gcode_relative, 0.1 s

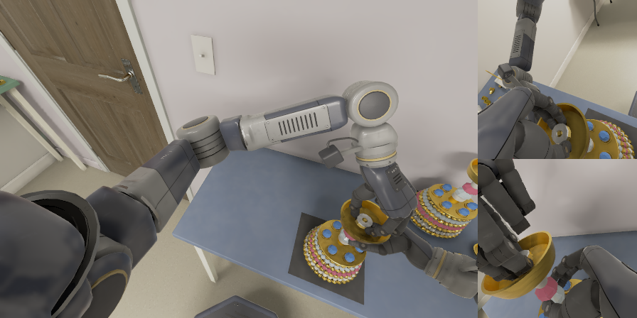R 369 -153 144, -24 88 -40, 97 26 0, 22, tips 18 28 124, 24 64 125, 7 67 125, -10 43 56, -22 42 51. L 365 -145 225, 0 0 -100, 56 83 0, 22, tips 16 -28 124, 24 -65 125, 6 -66 125, -10 -43 56, -22 -42 51. Base. Camera 105 26 628, 60 23 -76, 36 -93 0

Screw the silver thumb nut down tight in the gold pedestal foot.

T1 G91 G1 X0.0 Y0.0 Z0.0 A0.0 B0.0 C0.0 S7.0
T2 G91 G1 X0.1 Y0.7 Z-0.1 A0.0 B0.1 C-3.1 S7.9
